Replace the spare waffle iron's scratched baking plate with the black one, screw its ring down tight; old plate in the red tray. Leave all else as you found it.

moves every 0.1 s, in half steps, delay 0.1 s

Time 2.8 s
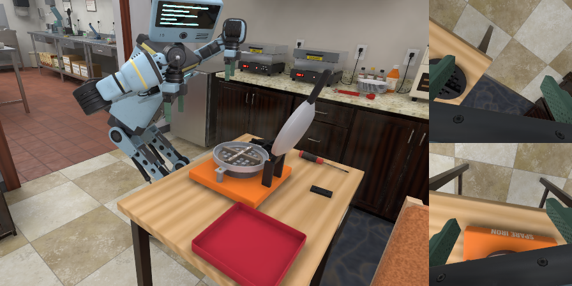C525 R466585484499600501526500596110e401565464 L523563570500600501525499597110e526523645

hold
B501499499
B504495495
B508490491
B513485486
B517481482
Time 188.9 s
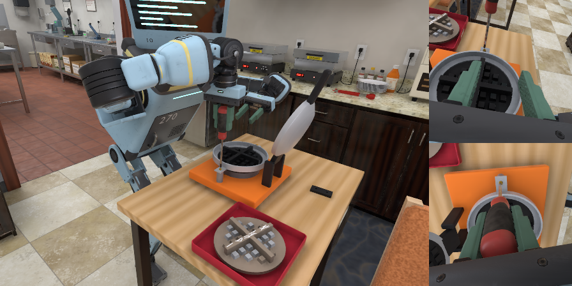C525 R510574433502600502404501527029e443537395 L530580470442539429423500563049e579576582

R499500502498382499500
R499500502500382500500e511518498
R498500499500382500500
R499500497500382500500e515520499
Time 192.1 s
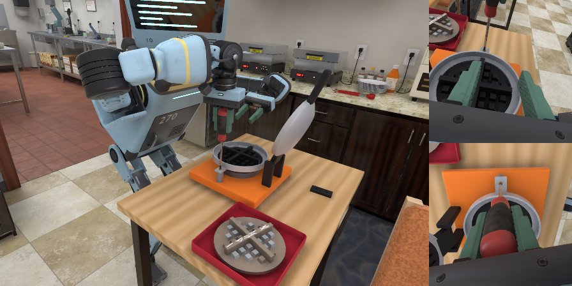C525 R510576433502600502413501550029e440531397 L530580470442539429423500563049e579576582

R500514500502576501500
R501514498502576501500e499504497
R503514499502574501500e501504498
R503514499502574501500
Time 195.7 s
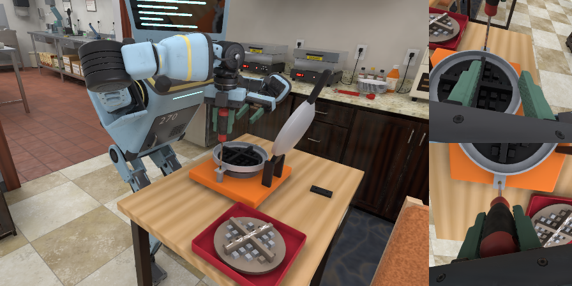C525 R510576432499600497596500472032e441527399 L532580471442539429423500564049e578576584

R499488502500492500500 L540500545500502500500
R499486502499454502500 L551500558
R500484500499412502500e507508498 L559500563500502500500
R503482503501392503500e510510497 L562500567500502500500
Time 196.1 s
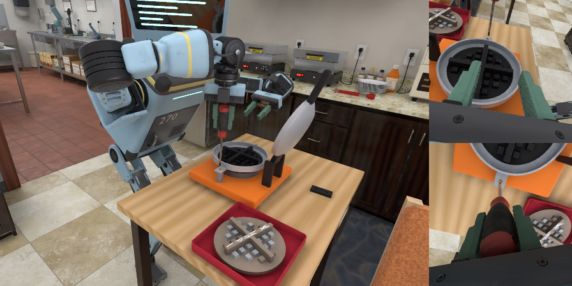C525 R510573432499600497600501496032e441527399 L541580481441539430423500564049e576577593

R506478507501388503500e515510499 L560498568500504500500
R509476514500386504500e524506505 L560498566
R516474521500388504500e531506508 L560500566500502500500
R525478531501388503500e541508511 L560500568500502500500
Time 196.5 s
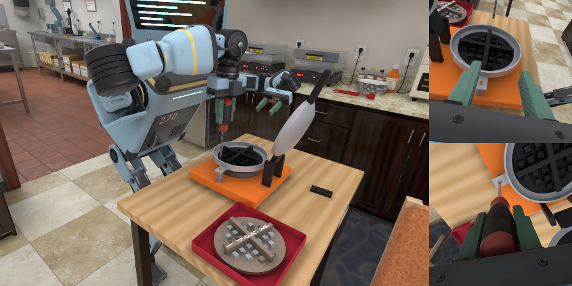C525 R512567435499600497561503579032e446529400 L556580498439539431425500566049e570575609

R532490540502388501500e549510517 L559500565500504500500
R537496548501388503500e556512521 L552502559
R540498552501388503500e561514525 L545500549
R540500552502386501500e560516527 L533500536
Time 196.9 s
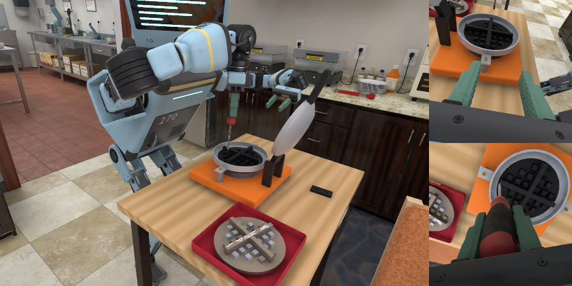C525 R520566445499600498481501598032e458532404 L567579511438539432426500567049e566573616

R540500552502386501500e557514530 L520500521
R540500552500388500500e557514535 L507500509
R540500552500388500500e554512538
R540500552502388501500e553514540 L500502500500502500500
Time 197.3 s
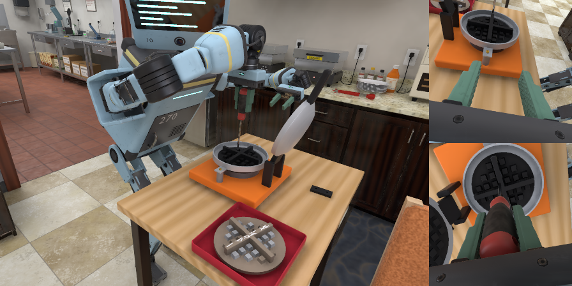C525 R529566457499600499413500550032e471535412 L570579514438539432426500567049e565573617

R540500552502388501500e554514544
R540500552500388500500e549512546
R540500552500388500500e547510550
R538500551501388498500e542508548
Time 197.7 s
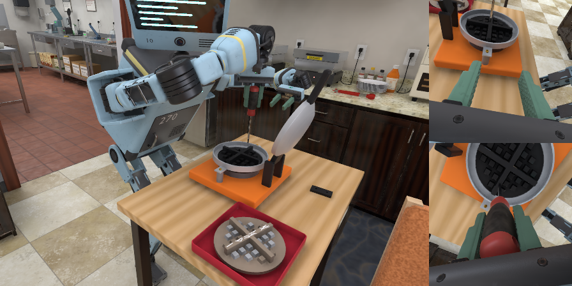C525 R538566468499600499405499468032e482538422 L570580514437539432427500568049e566573616

R537502548501388498500e539506549
R535504543501386498500e532508544
R531504537500386500500e525508540
R520506527500390500500e512494526
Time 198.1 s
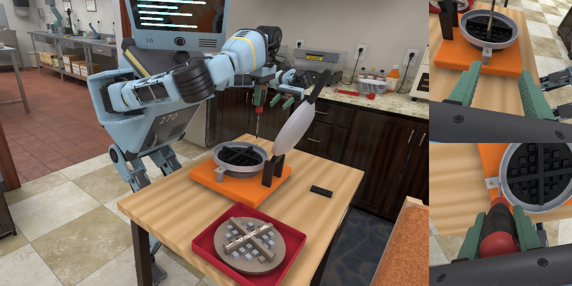C525 R545567478499600500462499408032e489539432 L570580514438539432426500568049e566573616

R513510518500392500500e505494515
R508512507501392498500e505508504
R504514501500394500500e506516500
R500510500500430500500
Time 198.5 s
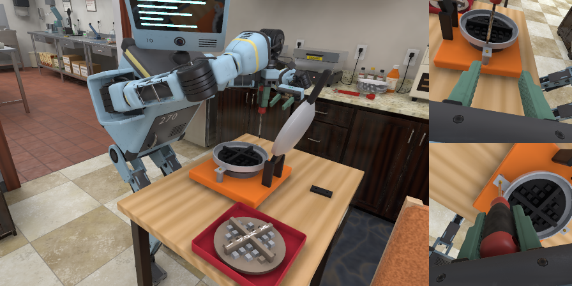C525 R547569480500600500541500409032e490540434 L570579514438539432426500568049e566573616

R499504502500474500500
R500500500
hold
hold
R500506500499508504500e499492504
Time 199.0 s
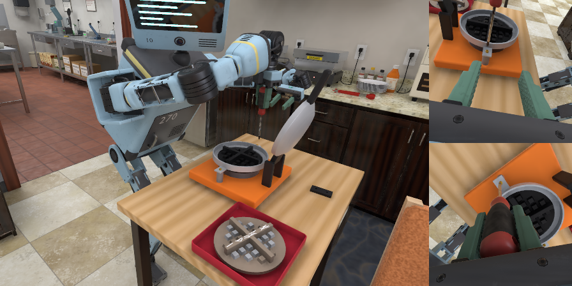C525 R547570480500600500551500414032e491541434 L570580514438539432426500568049e566573616

R501514498498516506500
R500516500498520506500
R498518499499518502500
R498514499500510500500
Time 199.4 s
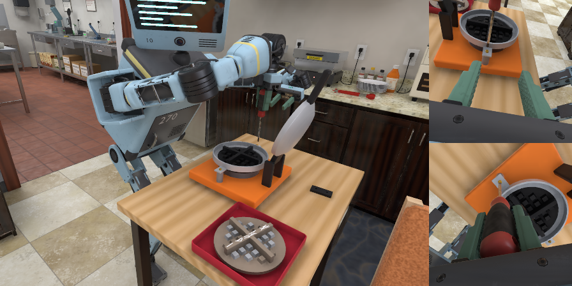C525 R547572480496600499542500409032e491541435 L570580514438539432426500568049e566573616

R499510497500504500500
R500506500
R500506500
R500508500
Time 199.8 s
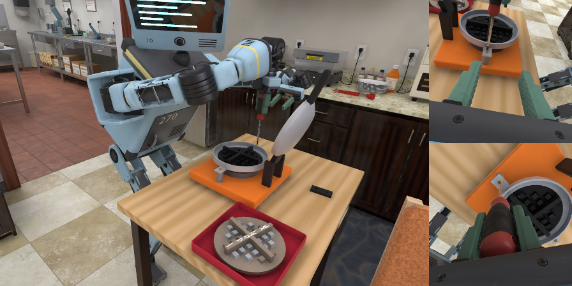C525 R547575480496600499538500407032e491542434 L570579514438539432426500568049e566573616

R500510500500502500500
R500508500500524500500e497496497
R500508500500554500500
R500508500500582500500
